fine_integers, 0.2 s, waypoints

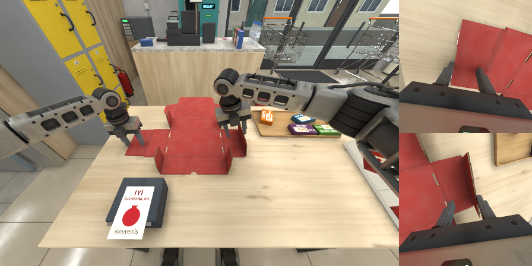R 487 -142 76, 0 -31 -95, -1 -95 31, 51. L 487 273 15, 0 -7 -100, 0 -100 7, 52. Base. Head 0 45. Camera 119 1 440, 71 0 -71, 0 -100 0
48681,-14224,7573,28222,-94,67,5132,48745,27295,1466,30678,57,42,5190,0,0,0,-11,7869

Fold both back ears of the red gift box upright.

48683,-12597,5916,29705,-104,64,4984,48831,26818,1357,30546,3,16,5035,11,-10,-3,-17,7868
